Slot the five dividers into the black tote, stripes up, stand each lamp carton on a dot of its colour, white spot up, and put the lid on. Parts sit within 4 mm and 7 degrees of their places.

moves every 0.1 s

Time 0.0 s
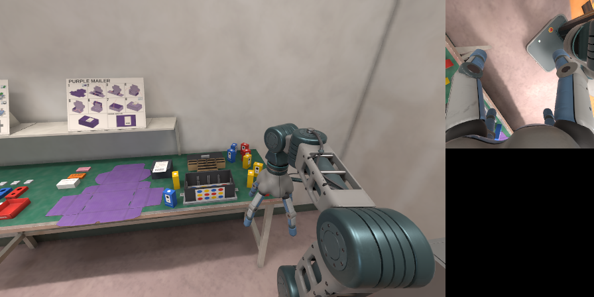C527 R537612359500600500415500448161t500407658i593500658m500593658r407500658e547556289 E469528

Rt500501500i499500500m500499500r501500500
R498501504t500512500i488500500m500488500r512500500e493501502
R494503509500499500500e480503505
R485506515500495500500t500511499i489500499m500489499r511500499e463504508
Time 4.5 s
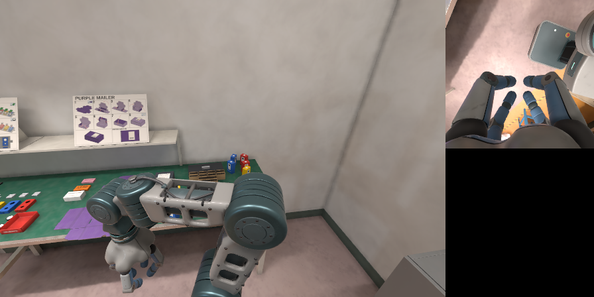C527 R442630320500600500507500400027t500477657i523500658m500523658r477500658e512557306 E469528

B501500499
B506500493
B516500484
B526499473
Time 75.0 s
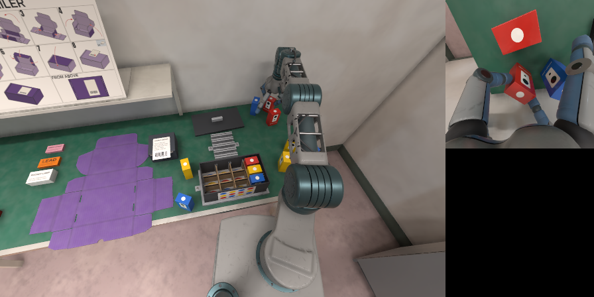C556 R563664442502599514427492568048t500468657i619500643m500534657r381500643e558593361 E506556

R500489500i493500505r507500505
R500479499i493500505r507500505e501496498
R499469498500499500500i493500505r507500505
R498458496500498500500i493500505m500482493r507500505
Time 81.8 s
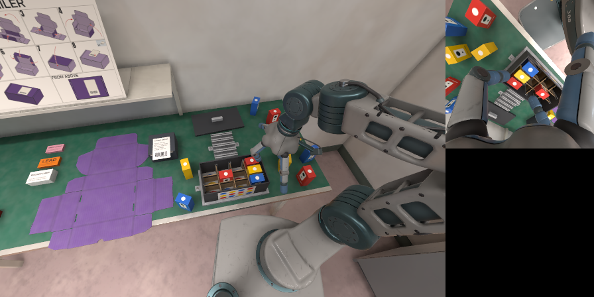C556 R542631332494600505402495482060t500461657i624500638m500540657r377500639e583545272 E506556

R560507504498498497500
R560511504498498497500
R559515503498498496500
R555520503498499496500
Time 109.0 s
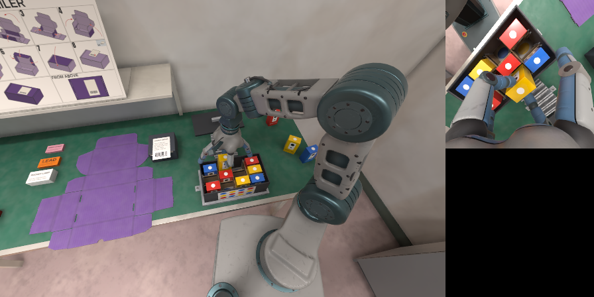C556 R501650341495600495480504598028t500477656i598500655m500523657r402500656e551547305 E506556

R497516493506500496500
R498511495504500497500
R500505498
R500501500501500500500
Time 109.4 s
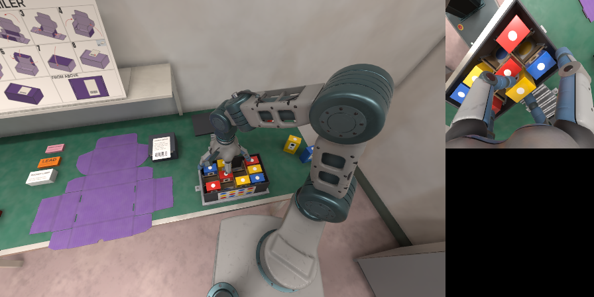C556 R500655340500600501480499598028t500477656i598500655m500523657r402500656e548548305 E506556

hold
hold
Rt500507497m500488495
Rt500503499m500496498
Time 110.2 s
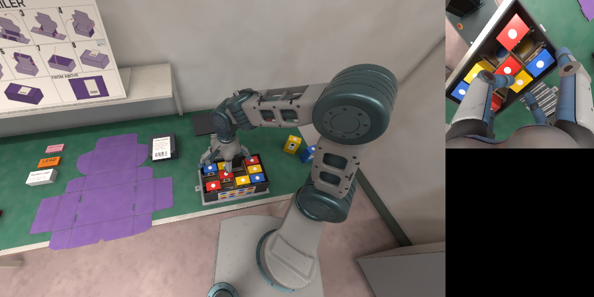C556 R501653341499600501480499598037t500472657i598500655m500528657r402500656e549547304 E506556

R520491525500499500500t500489501i515500491m500511500r483500490
R532496539i519500488r483500489
R539499547499498500500i514500490m500503500r486500490
R542500549500497499500i508500494r489500491
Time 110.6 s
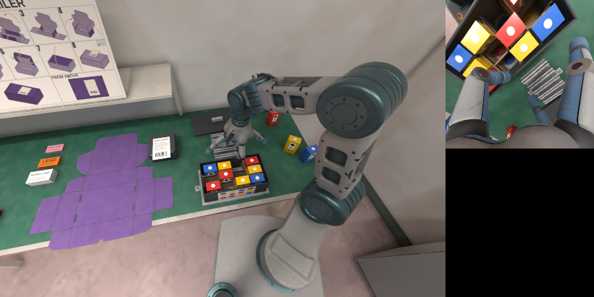C556 R514651357499600500478500597056t500463657i618500643m500537657r382500643e553548308 E506556

R541500550500496499500i506500496
R541500550500496500500r496500496
R541500550501497500500i504500497
R542500550501497499500
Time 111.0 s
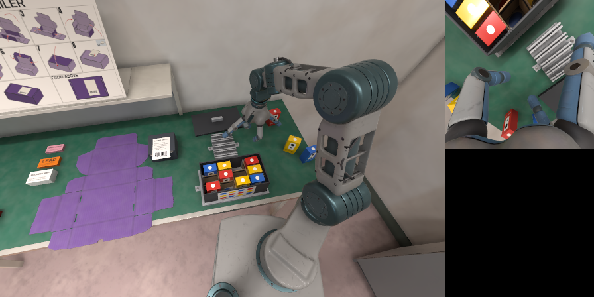C556 R532651379499600500472500596056t500463657i623500639m500537657r377500638e556552318 E506556

R541500550501496499500
R540501551501496499500e511521531
R540502550501497499500e511524533
R540503548500497500500
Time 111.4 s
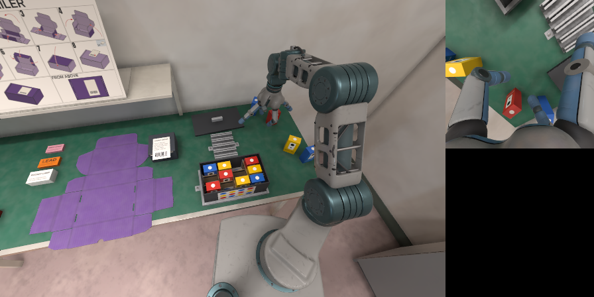C556 R549651400500600499467501594056t500463657i624500638m500538657r376500638e561560332 E506556

R535503545
R530504539501498499500
R524505531
R518506524
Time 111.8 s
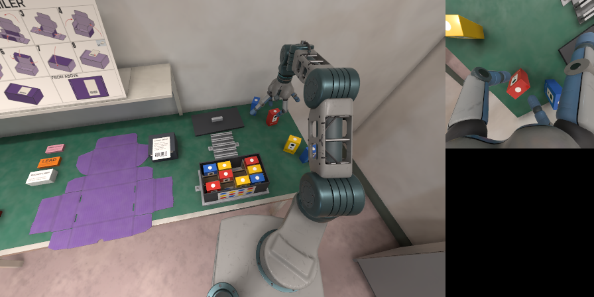C556 R562653415500600499464501593056t500463657i624500638m500538657r376500638e564570345 E506556

R511507515
R504507507
R501505502
hold
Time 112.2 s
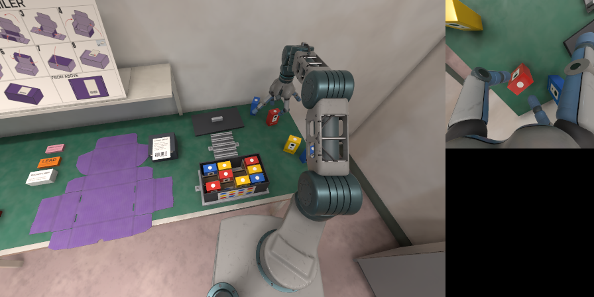C556 R564655418500600499465501593056t500463657i624500638m500538657r376500638e565574348 E506556

hold
R499499500
R499501500t500506500m500495500
R500509501t500512500m500489500
R500517501t500512500m500489500
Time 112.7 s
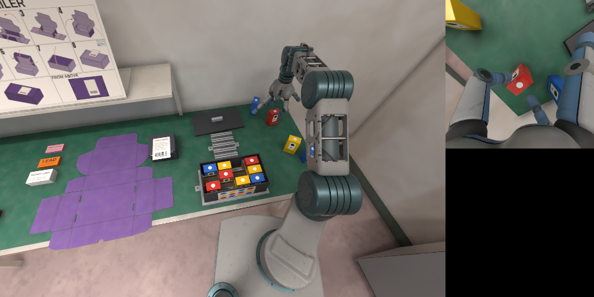C556 R564657418500600500465500594046t500469658i624500638m500533657r376500638e564575349 E506556

R500516501t500512500m500489500
R500509500t500505500m500490500
R500504500t500501500m500499500
R500502500t500505497i499500501m500494497r501500501
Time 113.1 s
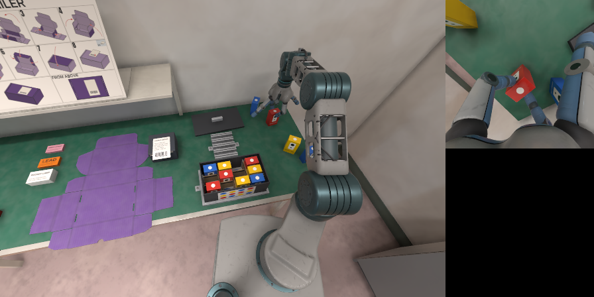C556 R564661419500600500465501594030t500476658i624500638m500525658r376500638e565576350 E506556

Rt500510495i496500503m500488494r503500503
Rt500513494i493500506m500482491r506500505
Ri493500506r507500505
R500496500i493500505r507500505
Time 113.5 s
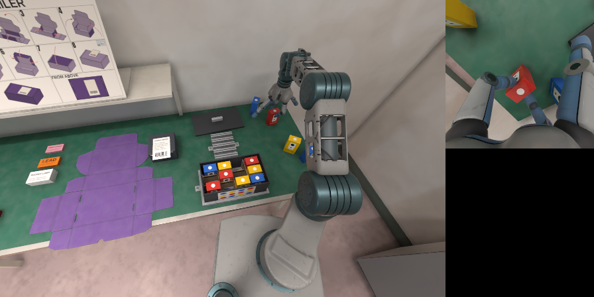C556 R564662419500600500465501594027t500478657i618500643m500524657r382500642e564576349 E506556

R500490500i493500505r507500505
R499482499i493500505r506500505
R497475495i493500505r506500504
R493467488500501500500i493500505r507500505
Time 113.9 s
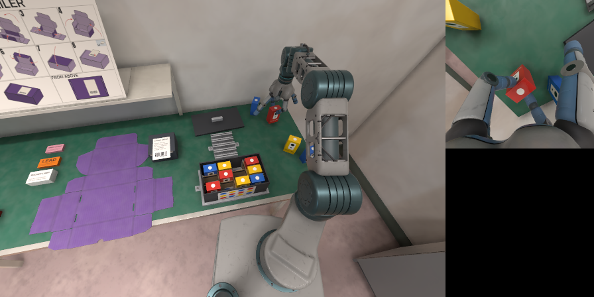C556 R563655418500600500465500594027t500478657i610500649m500524657r389500648e564573347 E506556

R489463480i493500504r507500504
R483465469500502500500i496500502r507500504
R477469459500503500500m500482491r507500504
R473474453499503501500i497500501r506500503
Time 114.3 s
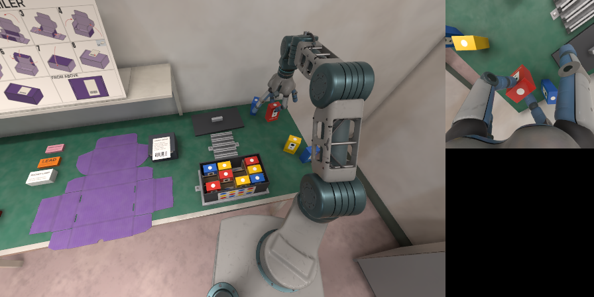C556 R556641405501600501467499595027t500478657i603500653m500524657r397500653e563560334 E506556

R472480450499503501500i496500502r506500503e500476458
R472485449499503500500e501480458
R471488448499503500500i496500502
R470491448499503501500
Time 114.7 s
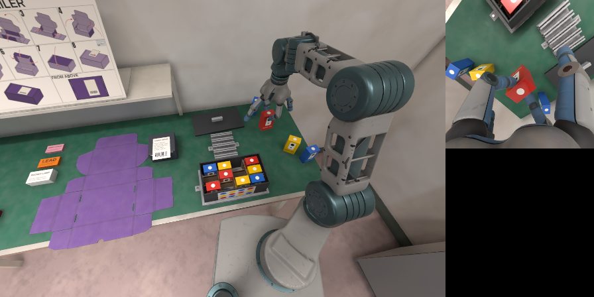C556 R545633384501600501472499596027t500478657i599500655m500524657r403500656e563551316 E506556

R470494447498503501500
R471495447498504500500
R470496447499503500500
R470498448499503501500
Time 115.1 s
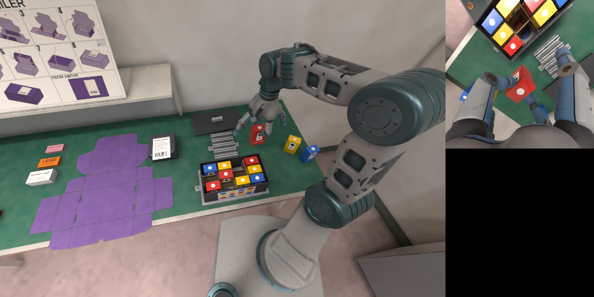C556 R532631362501600501476499597027t500478657i598500656m500524657r403500656e564546300 E506556

R471499448499503501500
R472500452
R475501458499501500500
R480502466498501500500
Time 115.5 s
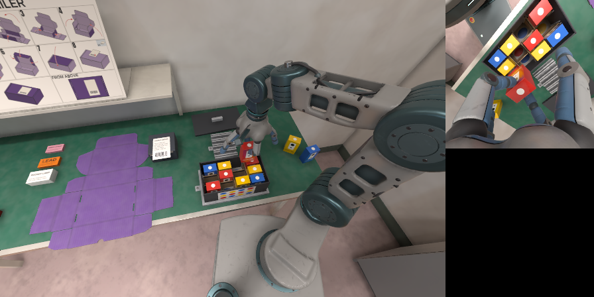C556 R521631342500600501480499598027t500478657i598500656m500524657r403500656e568544291 E506556

R485503473
R489504482
R493504490
R497503496
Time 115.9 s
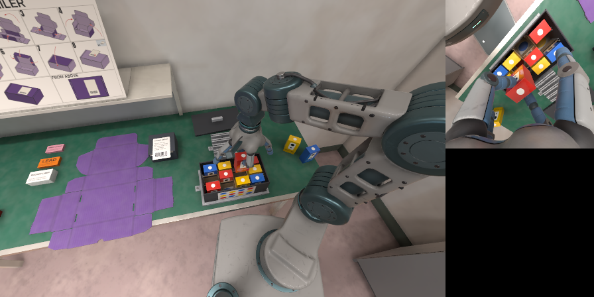C556 R516633333500600500480500598027t500478657i598500656m500524657r403500656e569544290 E506556

hold
hold
R500499500
R500500500
R502504503496500502500
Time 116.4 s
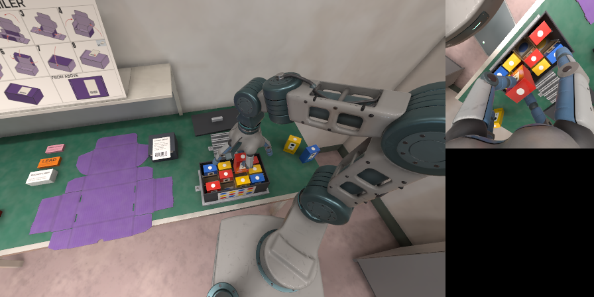C556 R516633333500600500480500598027t500478657i598500656m500524657r403500656e569544290 E506556

R504510507491501504500
R504518510489501505500
R503523509489500505500
R501522504492500503500
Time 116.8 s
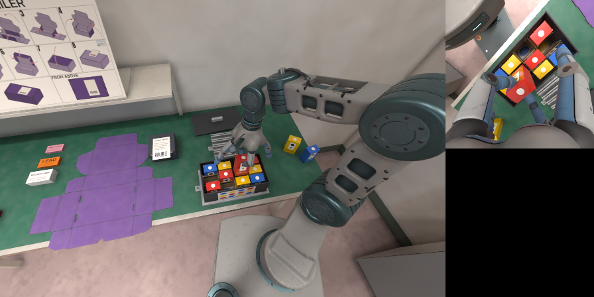C556 R517640336494599485480513597027t500478657i598500656m500524657r403500656e564545297 E506556

R501518502497500502500
R502511502
R503505503501500500500
R500505499504500498500
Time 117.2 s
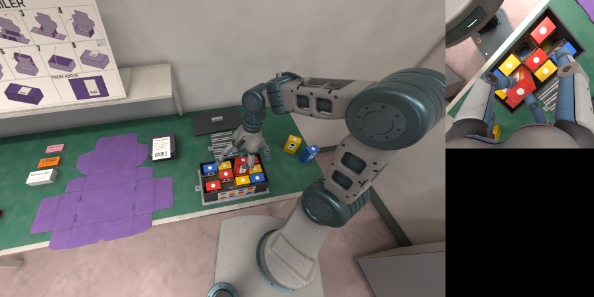C556 R518645337493598483480516597027t500478657i598500656m500524657r403500656e562546300 E506556

R497509493508500497500
R495515489511500496500
R496519489512500496500
R497517492509500497500
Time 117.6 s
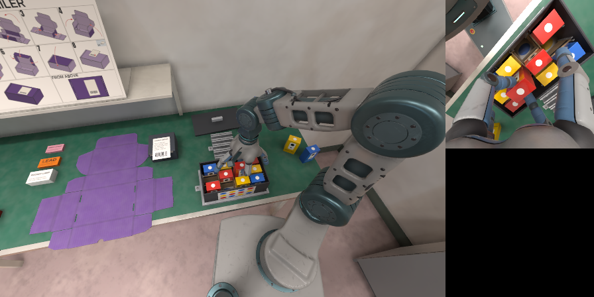C556 R516652334498600496481503598027t500478657i598500656m500524657r403500656e561545297 E506556

R498512495506500498500
R499507498
R500502499
hold
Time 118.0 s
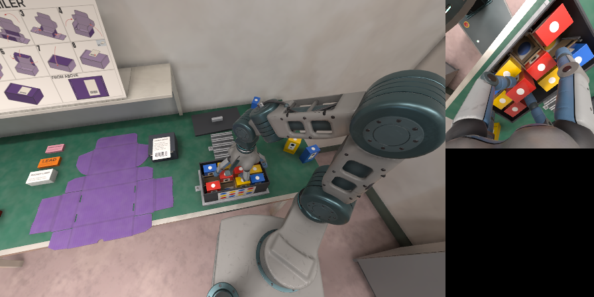C556 R516655332500600502481498598027t500478657i598500656m500524657r403500656e560545297 E506556

hold
Rt500508497m500486494
R500499500t500503499m500495498
R500498500t500499500m500501500
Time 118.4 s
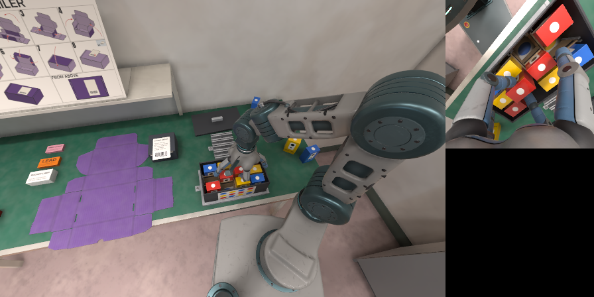C556 R516655332500600502481498598028t500478657i598500656m500525657r403500656e561545297 E506556

R501497501t500497500m500503500
R505494502t500495500m500505500
R512490504t500485500i513500493m500514500r487500493
R530491510500499500500t500487500i515500491m500511500r485500492
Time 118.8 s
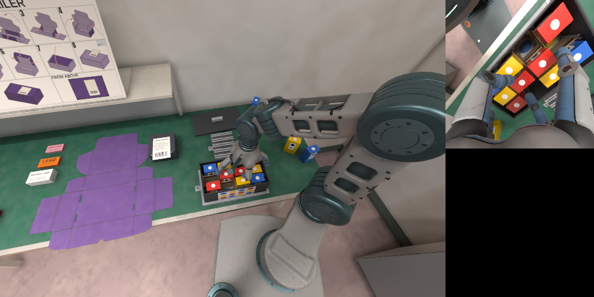C556 R518653333500600502481498598043t500470657i600500655m500531657r400500655e563545295 E507556

R546494517500498500500t500492500i518500488m500507500r482500489
R557498520500497500500i514500490r484500489
R560500521500496499500i510500492r488500491
R560501521499496499500i507500494r493500494
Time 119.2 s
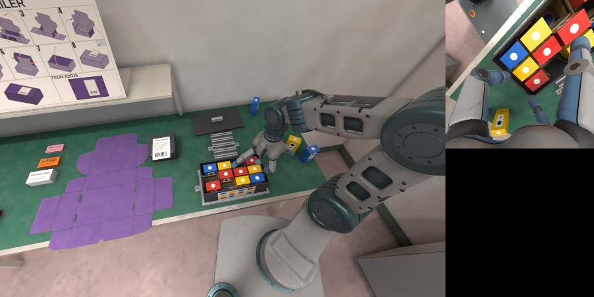C556 R540651341499600501476499597057t500462657i620500642m500538657r380500642e571544290 E506556

R560501521499497499500r496500497
R560501521500497499500i503500498
R560501522501496499500
R559501522500496499500r499500499e516506512
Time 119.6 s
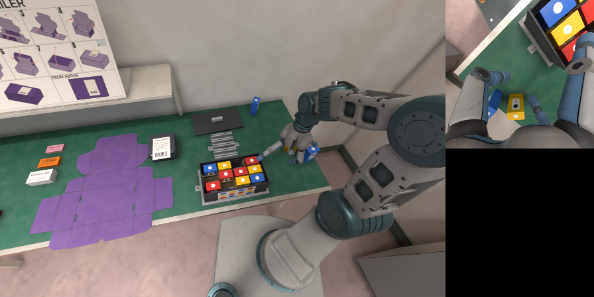C556 R566651350499600500471500596057t500462657i624500638m500538657r377500639e575545292 E506556

R558502521500496499500
R553503518
R545503516501498499500
R536504514
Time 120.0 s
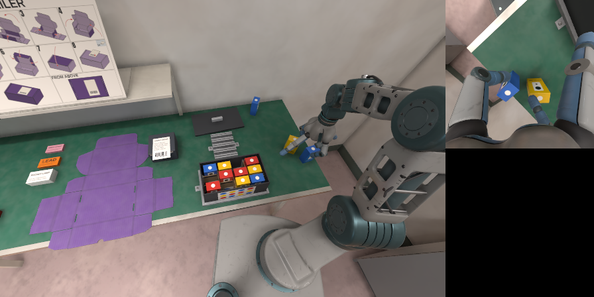C556 R588653358499600500466500594057t500462657i624500638m500538657r376500638e583548298 E506556

R528504511
R517506507
R508506503
R502504501
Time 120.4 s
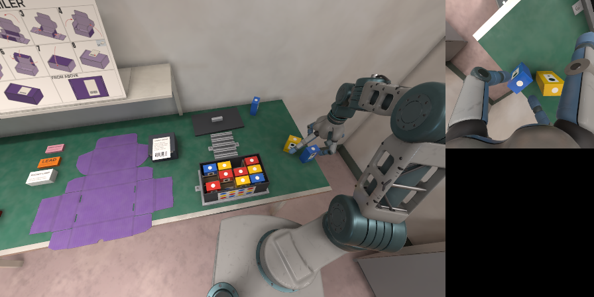C556 R597655361500600500466500594057t500462657i624500638m500538657r376500638e586550302 E506556

hold
hold
hold
hold
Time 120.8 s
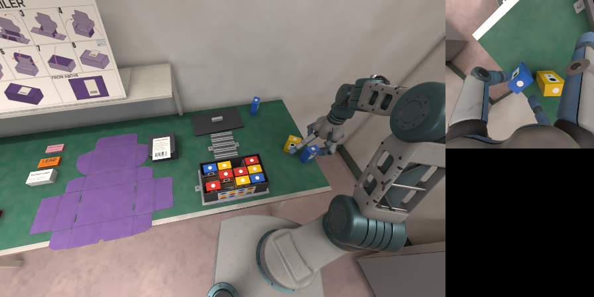C556 R597655361500600500466500594057t500462657i624500638m500538657r376500638e585550302 E506556

hold
R500509500t500512500m500488500
R500518499
R500517499499500500500t500512500m500488500
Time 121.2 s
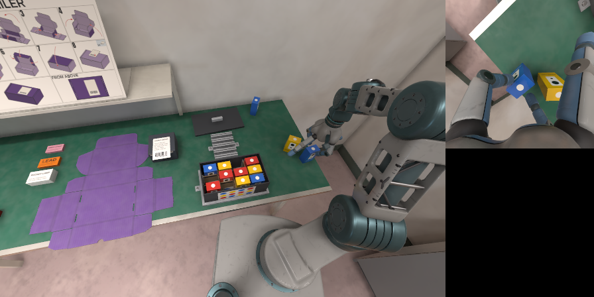C556 R597660361500600500466500594037t500473658i624500638m500529658r376500638e586551304 E506556

R500509500
R500503500t500504499i499500501m500494498r501500501
R500501500t500508496i496500503m500488494r504500503
Rt500512494i493500506m500482491r507500506
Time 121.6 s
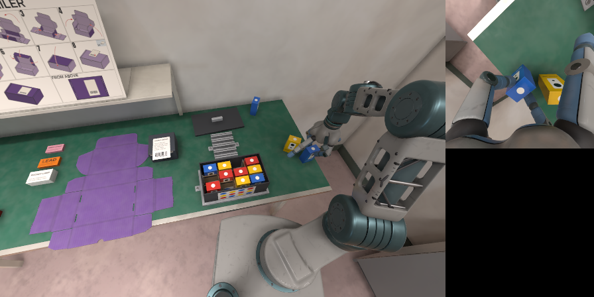C556 R597662361500600500466501594028t500477657i621500640m500524657r379500640e586552305 E506556

Ri493500506r507500506
R500499500i493500505r507500505
R500495500i493500505r507500505
R500490500i493500505r507500505
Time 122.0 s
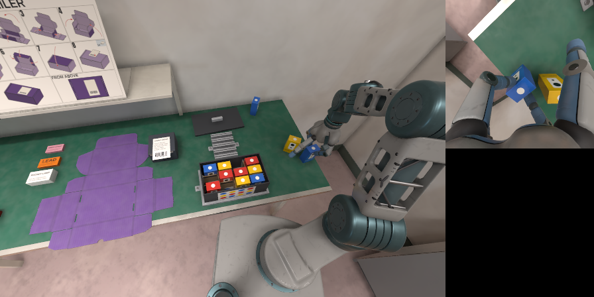C556 R597660361500600500466500594028t500477656i613500647m500524657r387500647e586552305 E506556

R498482499i493500505r507500505
R495474498i493500505r507500505
R486467494i493500504r507500504
R476464490500501500500
